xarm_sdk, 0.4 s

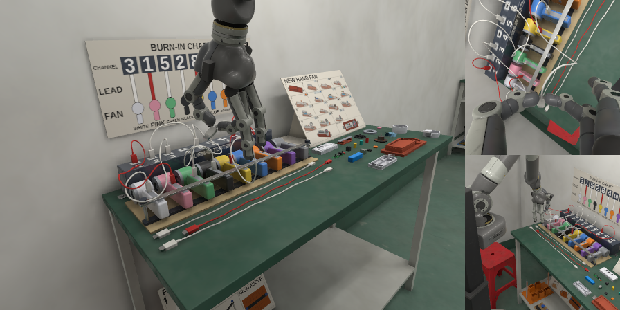R 615 -57 214, 34 -18 -92, -94 1 -35, 8, tips 0 -18 158, 30 94 176, 0 13 160, -30 95 176. Base. Camera 325 423 341, 45 -83 -33, -89 -45 -7
arm.set_servo_cartesian([615.4, -56.7, 213.9, -159.2, -9.4, -94.3])
arm.set_gripper_position(45)
arm.move_thumb(0.0, -17.9, 158.4)
arm.move_index(30.3, 94.5, 176.0)
arm.move_middle(0.0, 13.5, 160.2)
arm.move_ring(-30.3, 95.0, 175.8)
base.move(0.0, 0.0, 0.0)

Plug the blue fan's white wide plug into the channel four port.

arm.set_servo_cartesian([661.9, -91.7, 224.9, -156.2, -23.6, -84.6])
arm.set_gripper_position(0)
arm.move_thumb(0.0, -8.0, 152.4)
arm.move_index(30.3, 95.2, 176.2)
arm.move_middle(0.0, -0.5, 152.2)
arm.move_ring(-30.3, 94.6, 176.0)
